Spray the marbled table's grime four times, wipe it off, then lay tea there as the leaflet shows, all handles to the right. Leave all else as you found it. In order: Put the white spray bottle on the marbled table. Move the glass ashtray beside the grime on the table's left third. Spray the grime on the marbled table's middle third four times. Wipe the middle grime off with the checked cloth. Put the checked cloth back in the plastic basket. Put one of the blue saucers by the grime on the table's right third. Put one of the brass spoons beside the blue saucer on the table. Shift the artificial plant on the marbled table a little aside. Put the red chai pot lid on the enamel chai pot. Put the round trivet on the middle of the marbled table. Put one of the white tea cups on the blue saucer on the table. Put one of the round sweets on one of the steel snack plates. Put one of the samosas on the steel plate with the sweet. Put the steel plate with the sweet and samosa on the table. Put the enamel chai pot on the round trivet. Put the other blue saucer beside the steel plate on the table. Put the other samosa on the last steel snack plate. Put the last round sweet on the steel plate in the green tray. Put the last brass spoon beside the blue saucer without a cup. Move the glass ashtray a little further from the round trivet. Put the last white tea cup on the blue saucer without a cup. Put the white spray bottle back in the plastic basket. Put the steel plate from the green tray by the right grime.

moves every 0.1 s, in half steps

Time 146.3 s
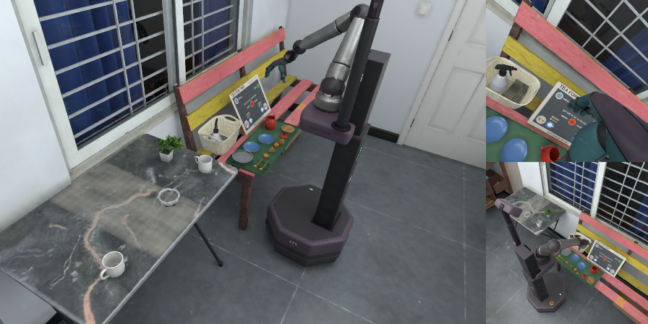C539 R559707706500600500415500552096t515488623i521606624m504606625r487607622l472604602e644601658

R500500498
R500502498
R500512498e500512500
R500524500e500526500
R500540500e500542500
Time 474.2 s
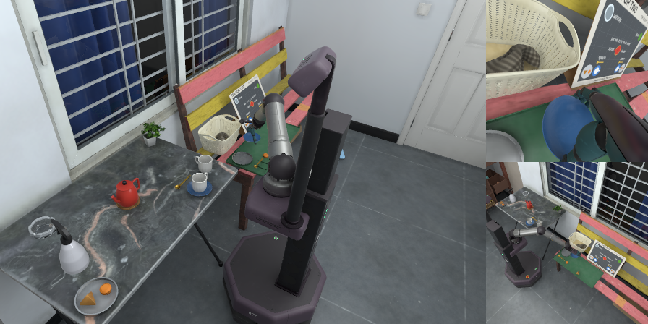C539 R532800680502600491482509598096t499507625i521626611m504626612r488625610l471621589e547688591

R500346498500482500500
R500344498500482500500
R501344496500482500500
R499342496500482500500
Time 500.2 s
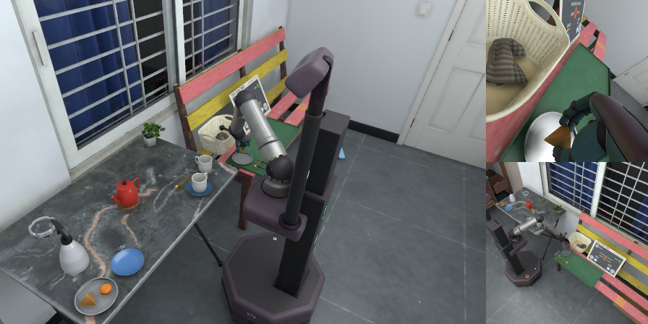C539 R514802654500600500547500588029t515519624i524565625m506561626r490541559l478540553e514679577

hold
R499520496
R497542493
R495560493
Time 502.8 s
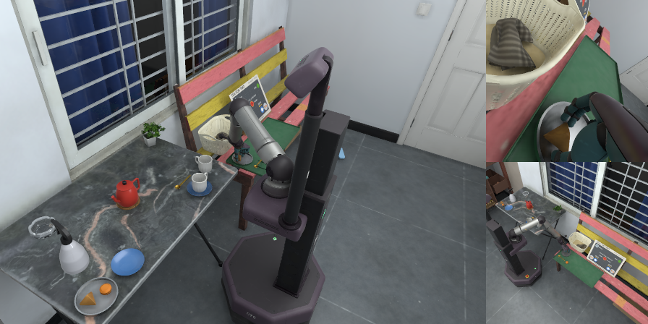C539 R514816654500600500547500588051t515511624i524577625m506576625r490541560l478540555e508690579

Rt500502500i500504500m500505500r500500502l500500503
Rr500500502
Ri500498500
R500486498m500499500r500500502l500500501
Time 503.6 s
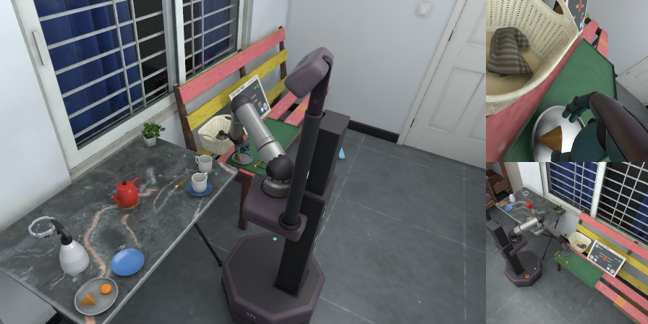C539 R514808654500600500547500588053t515513624i524580625m506581625r490541565l478540558e510684578

R500410498e539430482
R502434498r500499501e530450486
Re518470492
hold
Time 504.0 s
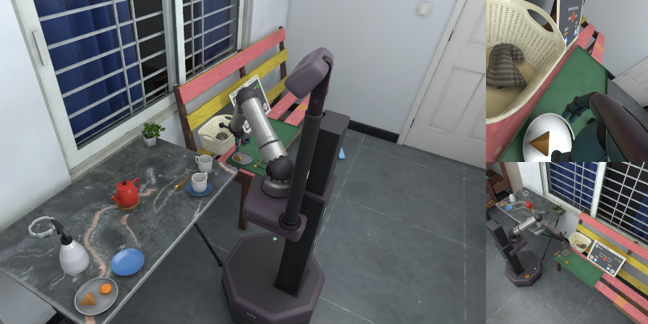C539 R514796654500600500547500588053t515513624i524580625m506581625r490540566l479539559e515675575

hold
hold
hold
B497498500
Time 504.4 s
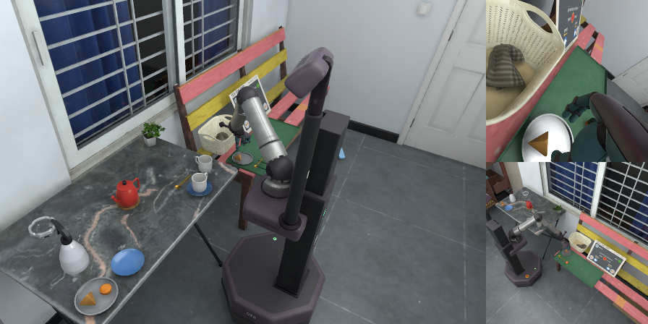C539 R514796654500600500547500588053t515513624i524580625m506581625r490540566l479539559e516674575

R500498498 B490494500
B480488500
B470482500
B461476501
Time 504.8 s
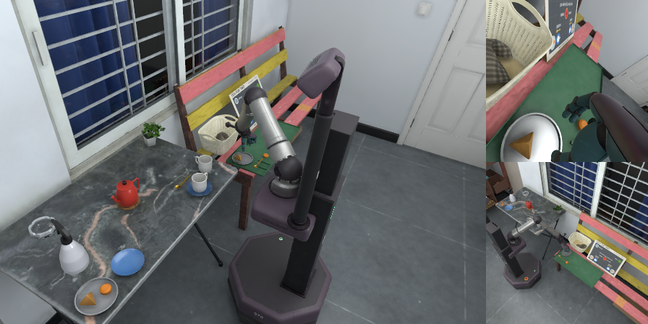C539 R525796654500600500547500588053t515513624i524580625m506581625r490540566l479539559e525674575

B454471501
B449468500
B446467500
B445467501
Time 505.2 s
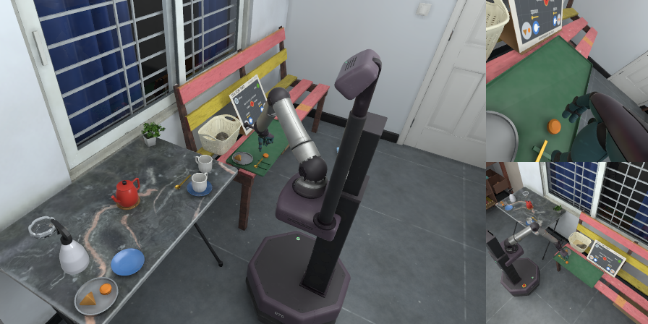C539 R552796656500600500546500589053t515513624i524580625m506581625r490540566l479539559e550674577

B446467501
B449469500
B454473500
B462477500
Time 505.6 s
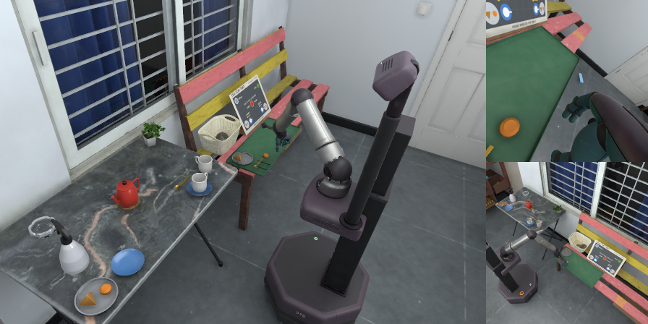C539 R576796657500600500546500589053t515513624i524580625m506581625r490540566l479539559e576674579

B470482500
B480488500
B490494500
hold
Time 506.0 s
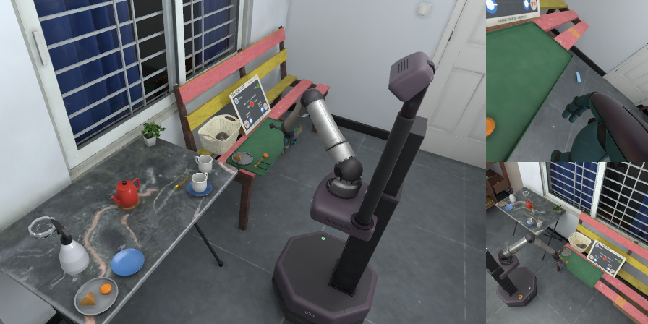C539 R585796658500600500546500589053t515513624i524580625m506581625r490540566l479539559e587674579

hold
hold
hold
R489500502500490500500t500502500i500499500m500499500
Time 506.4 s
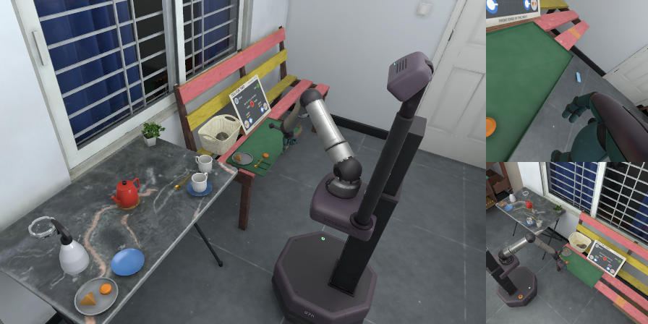C539 R585796658500600500546500589053t515513624i524580625m506581625r490540566l479539559e586674579

R472502504500480500500t500505500i500498500m500498500r500500499
R453504508500468500500t500501500i500499500m500499500r500501500
R443506510500460500500
R434506512502454500500
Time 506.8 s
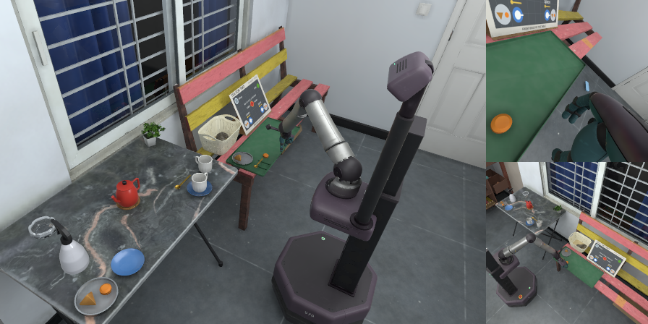C539 R578797659500600499531500595050t515515624i524579625m506579625r490541566l479539559e586675579

R430506513502450500500
R427506515502450502500
R428506513500450502500
R430508513500450502500
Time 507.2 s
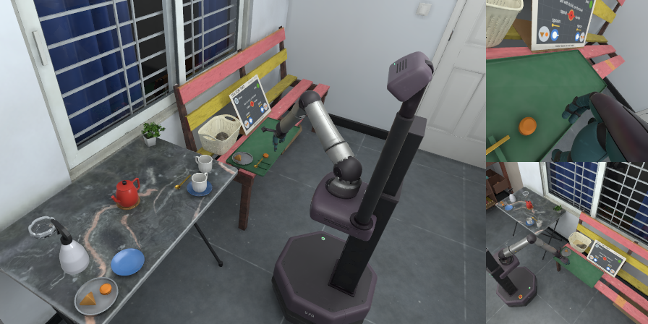C539 R566798662500600500504500600050t515514624i524579625m506579625r490541566l479539559e586677581

R431506514500450500500
R440504513502456500500
R453502510502466500500
R470500508502478502500
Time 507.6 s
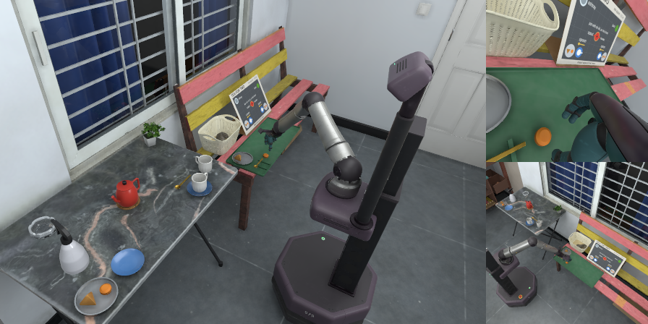C539 R558799663501600500483500598050t515514624i524579625m506579625r490541566l479539559e591680585

hold
hold
hold
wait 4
R501500496
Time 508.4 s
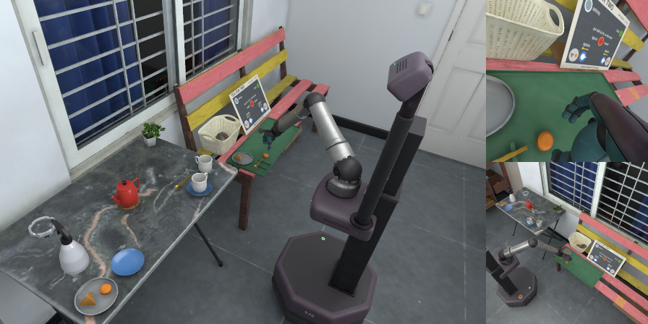C539 R556799664500600500478500597050t515514624i524579625m506579625r490541566l479539559e593681586

hold
R499500496
hold
hold
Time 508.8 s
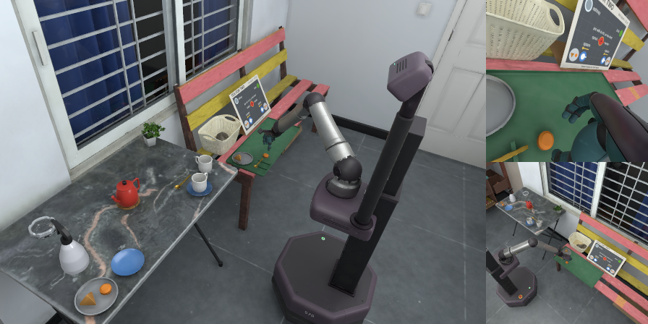C539 R556800664500600500478500597050t515514624i524579625m506579625r490541566l479539559e593681586

R500498498
hold
R500502498
R500522498
R500548498500502498500e474538507
R500572498e460556506
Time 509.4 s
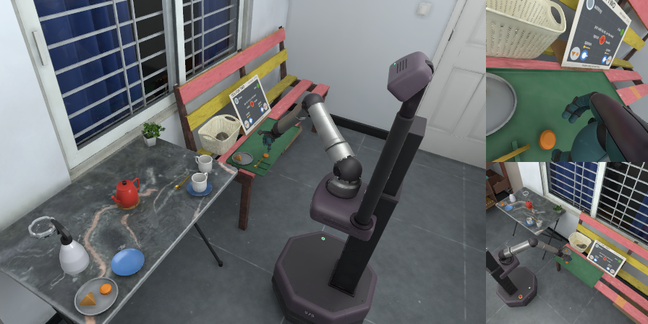C539 R555803664500600500478500598050t515514624i524579625m506579625r490541566l479539559e591683586

R500582500e448568503
R500574498e449562499
R498558498500500500500e456552496
R500534498e470534496
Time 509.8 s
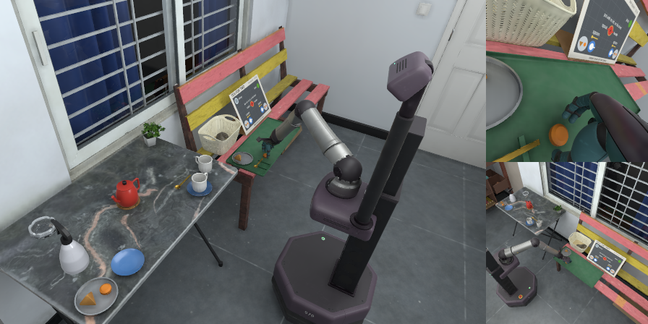C539 R555815664500600500479500598050t515514624i524579625m506579625r490541566l479539559e584693587

hold
hold
hold
hold
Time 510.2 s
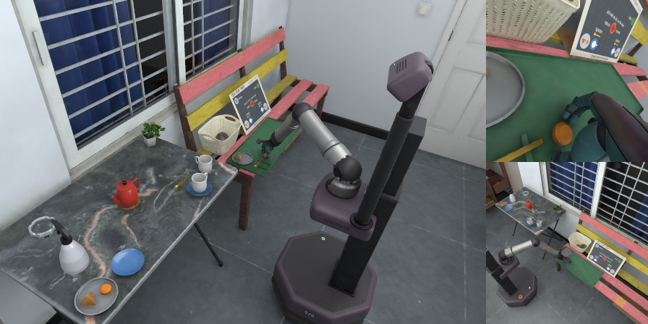C539 R555817664500600500479500598050t515514624i524579625m506579625r490541566l479539559e582695586

hold
Rt500512500i500488500m500488500
hold
Rt500511500i500488500m500488500
Rt500509500i500489500m500489500
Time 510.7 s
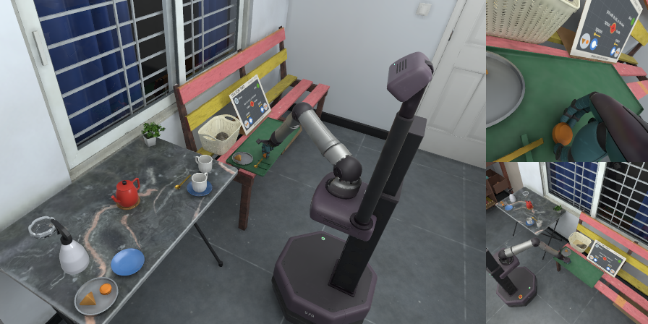C539 R555817664500600500479500598031t515523624i524569626m506569626r490541566l479539559e582695586

Rt501501499i500499499m500499499r500500499
R500500498t501507498i499498499m500499498r500500497l500500498
R500496498t501509498m500499498
R500484498t501511498i499495499m500496499r500500497l501500497
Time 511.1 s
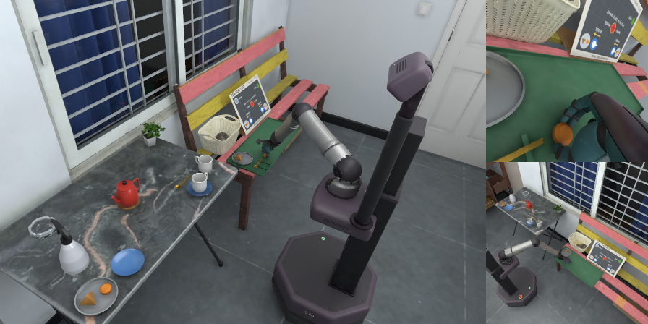C539 R555817664501600500479500598030t515523624i524569626m506569625r490541564l479539557e582695586

R491468496t501509499m500495499r500500497
R472456490500498500500l501501498
R443454481500494500500r499500497l500500498
R412460473500492500500l500500498
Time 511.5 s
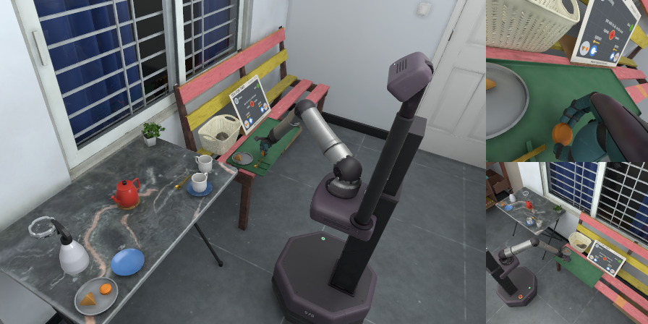C539 R552812663500600500478500597030t515523624i524568626m506568626r490541561l479540555e584691586

R393468466500490500500r500500497l500500498
R381474462500490500500
R389478464500490500500r500501497l500501498
R408482470500492500500e481510494
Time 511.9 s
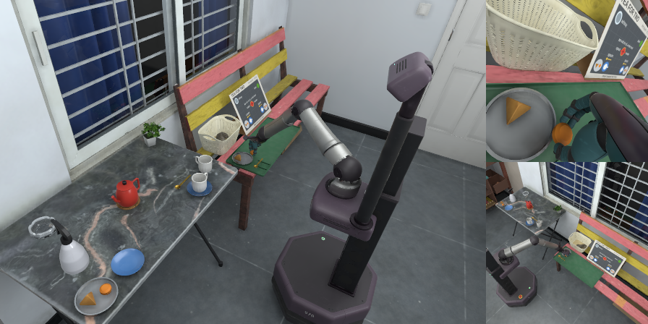C539 R532807657501600500472500596030t515523624i524568626m506568626r490541558l479540552e581690584

R435486478e488508497
R464490488
R483496492t500509498r500501499l500501499
hold
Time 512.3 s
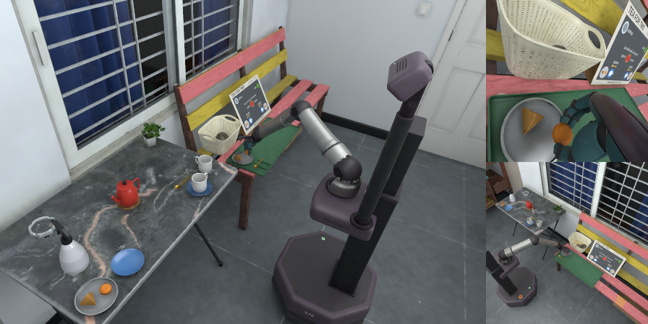C539 R526806655501600500471501596030t515523624i524568626m506568626r490542556l478541551e579691584

hold
hold
hold
R500514500500498502500
R500532500502498502500
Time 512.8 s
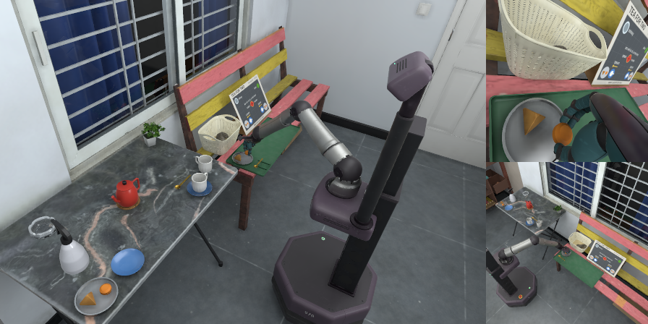C539 R526806655500600500470500595030t515523624i524568626m506568626r490542556l478542551e579691584

R502544500
R500544498
R500538498
R500530500
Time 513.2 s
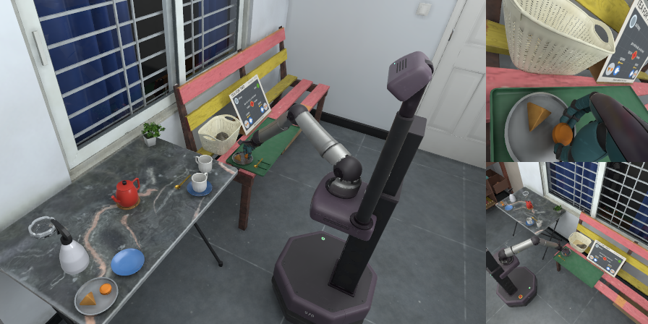C539 R526814655500600500470500595030t515523624i524568626m506568626r490542556l478542551e576696584

R500520500
hold
hold
R500498498
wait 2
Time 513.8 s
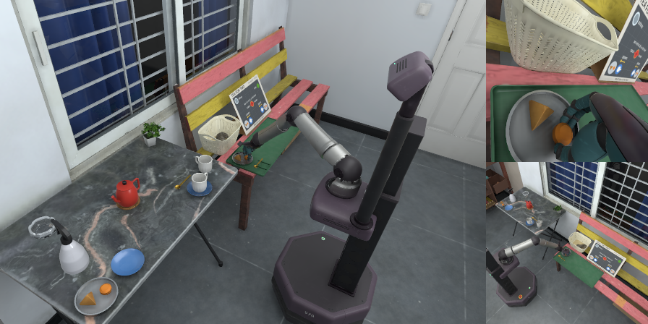C539 R526816655500600500470500595030t515523624i524568626m506568626r490542556l478542551e575699584

Rt501507499i499496499m500497499r500501500
Rt500502500i500499500m500499500
Rt500499500i500501500m500501500r500499500
Rt500497500i500503500m500503500r500499500
Rt500495500i500505500m500505500
Rt500492500i500509500m500509500r500500503l500498504
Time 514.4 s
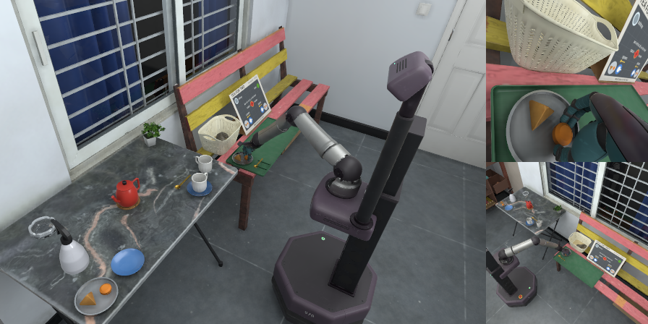C539 R526816655500600500470500595036t514520624i524571626m506571626r490542556l478542551e575698583

Rt500496500i500507500m500507500r500499503l500499503
Ri500504500r500499507l501498506
hold
Rm500499500l500500503
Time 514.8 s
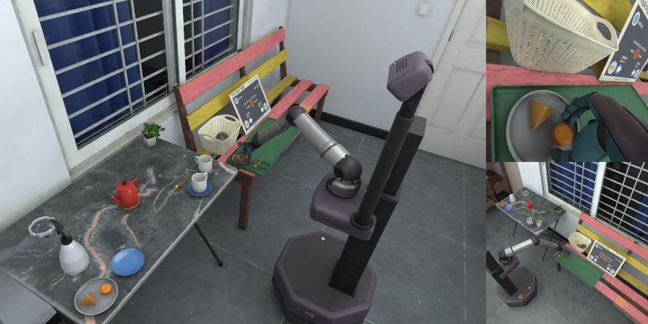C539 R526816655500600500470500595047t514516624i524578626m506578626r490540562l479539557e575698583

R502494498r500500502l500500502
R502472498r500500502l500500502
R505448497500496500500
R516438493500482500500r500500502
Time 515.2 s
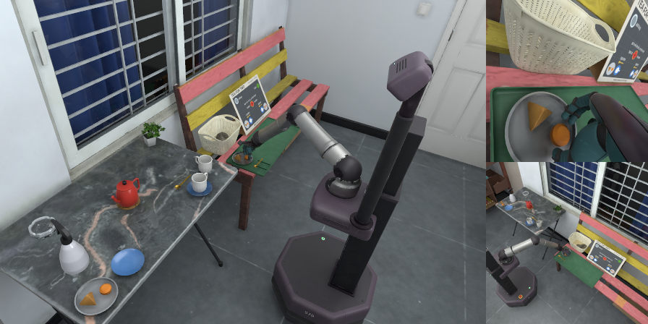C539 R526813655500600500469500595046t514516624i524578626m506577626r490540565l479539559e576696583

R528444486500468500500
R539458482500456500500
R542470478500452500500
R544478477500450500500
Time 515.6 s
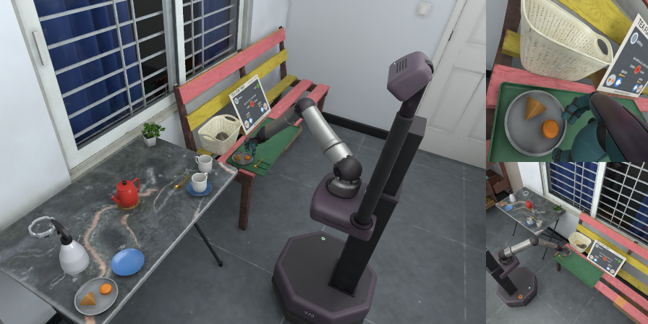C539 R531805653500600500451500587046t514516624i524578626m506577626r490540566l479539559e586687586

R542480476500448500500
R542480476500448500500
R544480479500448500500
R544478479500448502500
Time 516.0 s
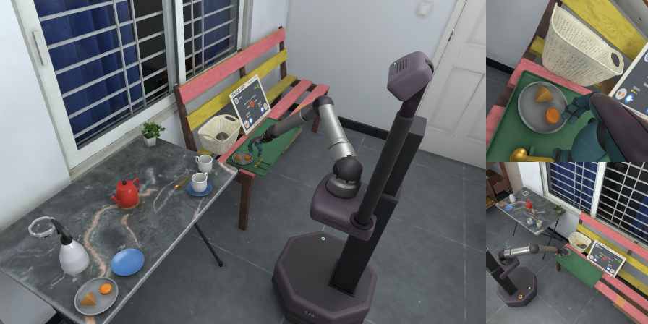C539 R537803649501600500429501570046t514516624i524578626m506577626r490540566l479539559e609689594

R541476480500450502500
R536478483500456502500
R529480488500464502500
R518486492500476502500
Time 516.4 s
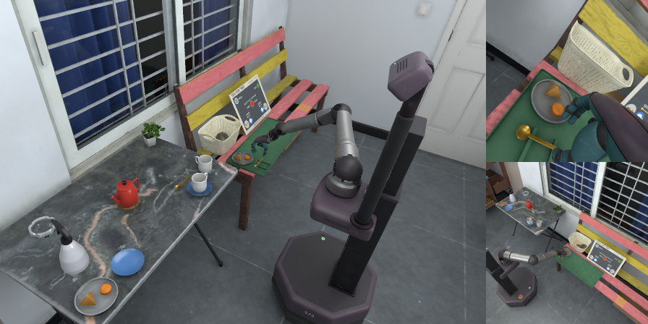C539 R543800646500600500414500551046t514516624i524578626m506577626r490540566l479539559e633700598

hold
R505496497
hold
hold
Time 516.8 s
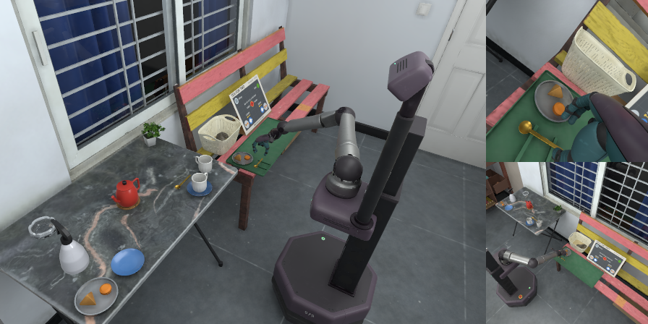C539 R544799646500600500411500546046t514516624i524578626m506577626r490540566l479539559e637704597

hold
R500524498t501506500i500493500m500493500
R500550498t501512500i500487500m500487500e489530506
R500576498t500512500e482548508
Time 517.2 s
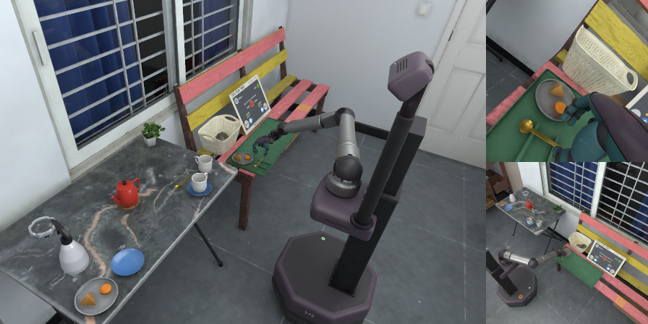C539 R544802646500600500411500546035t515521625i524572626m506571626r490540566l479539559e636705598

R500586498502502500500t500504500m500494500e482556508
R500576498t500504500
R500560498t500502499i499497499m500498499r500500499
R500538498t501507498i499496499m500496498r500500498l500500498
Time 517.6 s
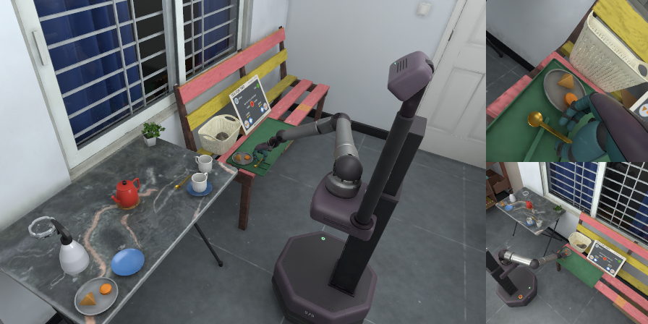C539 R544815646500600500412500547021t515528624i524564626m506564626r490540566l479539559e634713599

R500518498t500501500i500500499m500500499r499500500l501500500
Ri500501500m500501500l500500501
Rr500500501
Rm500501501
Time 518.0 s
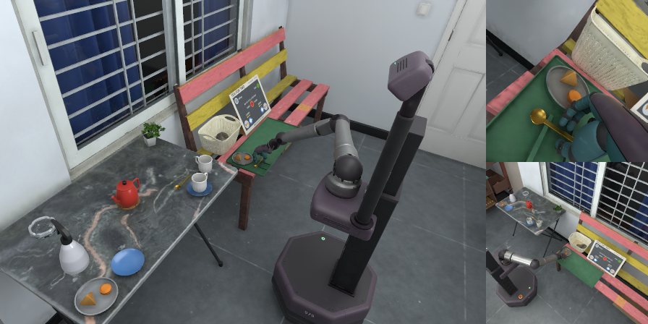C539 R544817646500600500412499547020t515529624i523564625m506564625r490540566l478539560e633715599

hold
Rt500505500i500496500m500496500
Rm500495500
Rt500505500i500496500m500495500
Rt500505500i500496500m500495500
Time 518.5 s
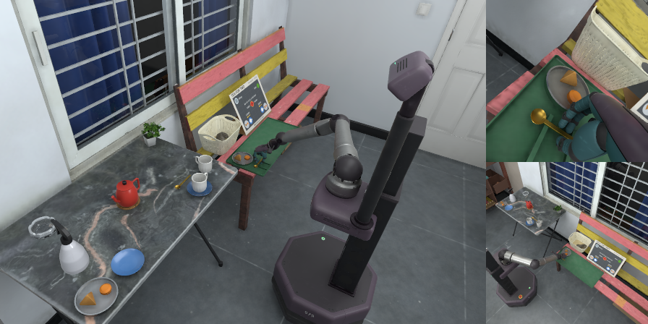C539 R544817646500600500412499547011t515534624i523560625m506560625r490540566l478539560e633715599

Rt500504500i500496500m500495500
Rt500504500i500496500m500495500
Rt499500500i500496500m500499500
Rt500502499i501500500m500499499
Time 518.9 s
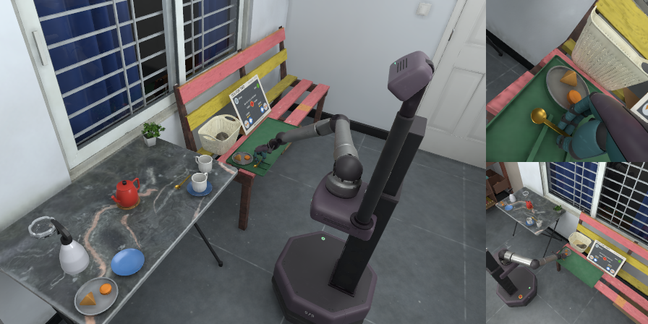C539 R544817646500600500412499547006t515536625i524556626m507556626r490540566l478539560e633715599

Rt500507498i500499499m500497498r500500499l501500499
Rt501512497i499497499m499495498r500500497l501500497
R500496498t501513496i498495498m499494497
R500484498r500500497
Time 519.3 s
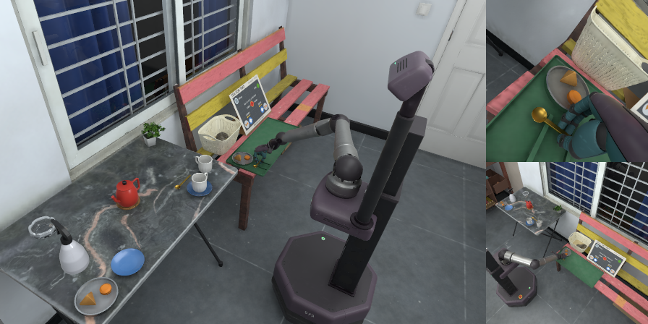C539 R544817646500600500412499547004t515538624i523557625m506556625r490540563l479539557e633715599

R499468494i499494498m500493497r500500497l501500498
R497444475500500498500l501500498
R493422449r500500497l500500498e488398489
R489408420502500498500r500500497l500500498
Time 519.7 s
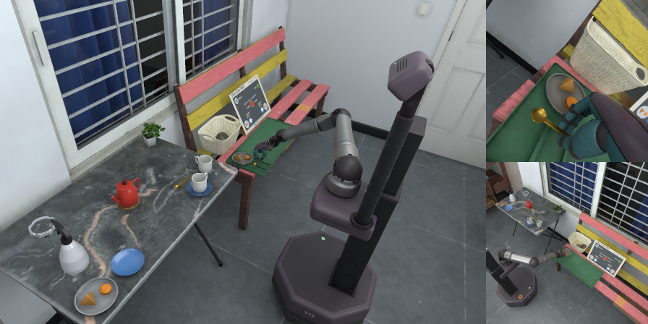C539 R544810643500600501412500547003t515538624i524556625m507556625r490540561l479539555e633706599

R487402399502500498500
R486402384502500498500r500501497l500501498
R488404379
R488402379502500498500
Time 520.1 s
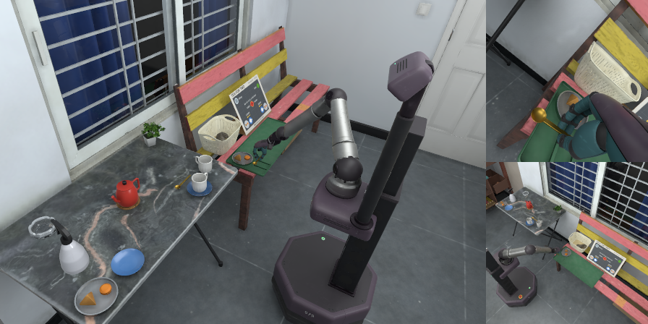C539 R541796627501600503411500546003t515538624i524556625m507556625r491541558l479540553e617676589

R489398381r499501499l500501498
R489396383502502498500
R487398382502502498500
R485402380503500497500r500501499
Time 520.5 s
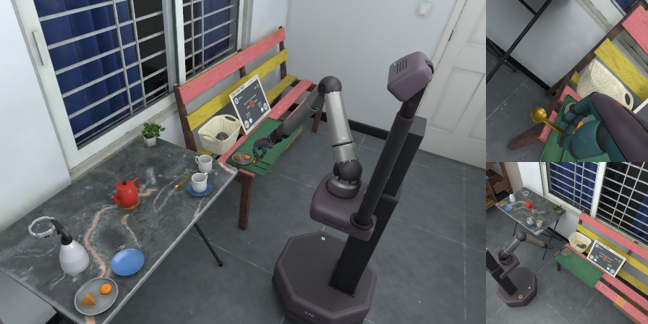C539 R539778606502600504412499547003t515538624i524556625m507556625r490542557l478541551e600653567

R486404378503500497500
R486404378
R488404379502500498500
R485404380502500498500
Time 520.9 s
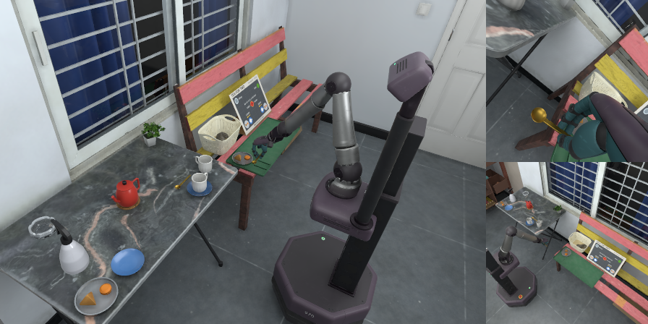C539 R537764590503600506412500547003t515538624i524556625m507556625r490542556l478541551e601640547

R485404380502500498500
R485404380502500498500
R487404381503500497500
R487404381503500497500
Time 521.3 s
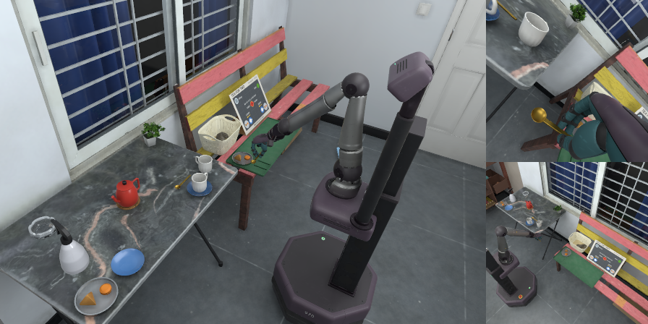C539 R534747569504600508412499547003t515538624i524556625m507556625r490542556l478541551e611632529

R487406381
R487406381503498497500
R487408382
R488418397
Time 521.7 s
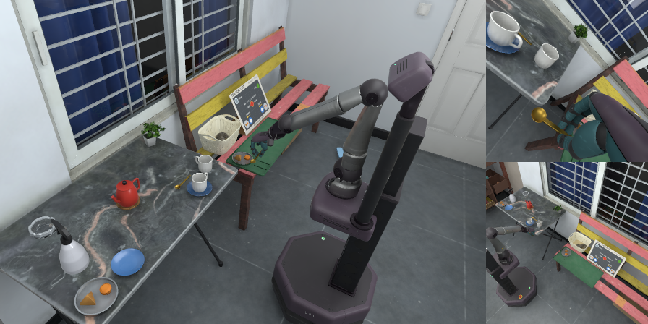C539 R532732551505599510412500547003t515538624i524556625m507556625r490542556l478541551e622630513

R492434416500500498500
R495458448
R496478472500500500500
hold
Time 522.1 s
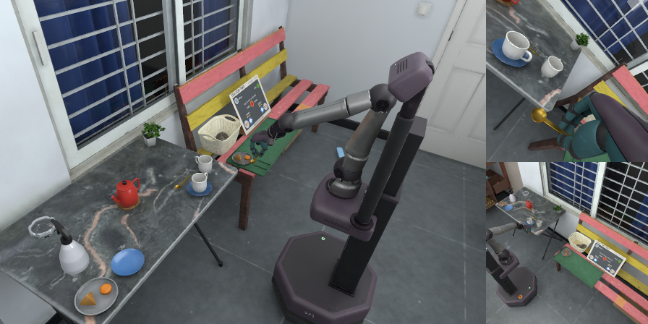C539 R531725542506599510412500547003t515538624i524556625m507556625r490542556l478541551e628630505

R500496498
hold
hold
hold
B501503500
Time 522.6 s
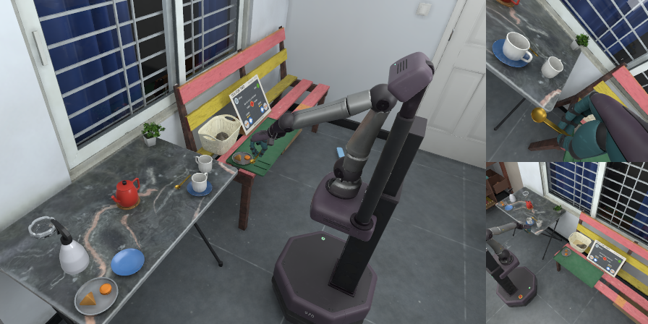C539 R531725542505599510412500547003t515538624i524556625m507556625r490542556l478541551e628630504

B504509500
B507515500
Ri499493497m499494498r500501500l500501500 B509521500
B511526500
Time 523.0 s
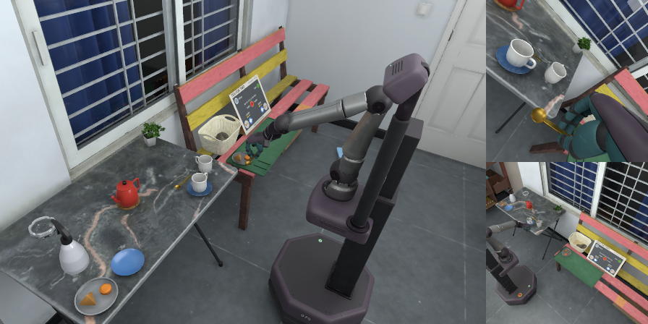C539 R526725538505599510412500547003t515538624i524556625m507556625r490542556l478541551e623630500

B513532500
B515537500
B518542500
B520546501
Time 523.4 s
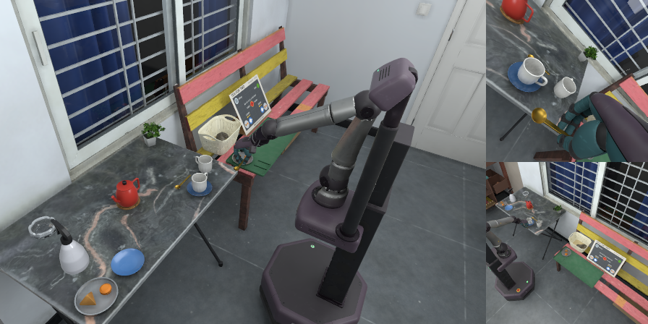C539 R511725526505599510412500547003t515537624i524556625m506555626r490543556l478542551e610630490

B522550501
B523554500
B524558500
B526561500
